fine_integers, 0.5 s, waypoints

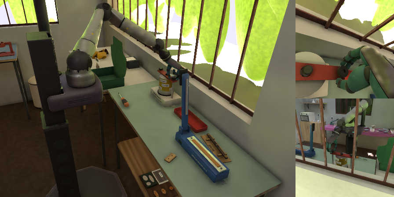R 632 36 200, -2 1 -100, 90 -44 -2, 32, tips 16 23 125, 23 70 126, 6 70 125, -10 40 61, -22 40 55. Base. Camera -115 -1079 803, 39 77 -50, 90 -44 3
63235,3601,19980,-26493,-16588,188,3202,1608,2299,12451,2318,7025,12581,597,6978,12544,-994,3996,6050,-2202,4050,5489,0,0,0

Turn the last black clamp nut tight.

63347,3648,20320,-16838,-26502,81,3188,1573,2337,12452,2302,7011,12557,593,6909,12547,-992,4000,6492,-2105,3916,5866,-1,-1,0
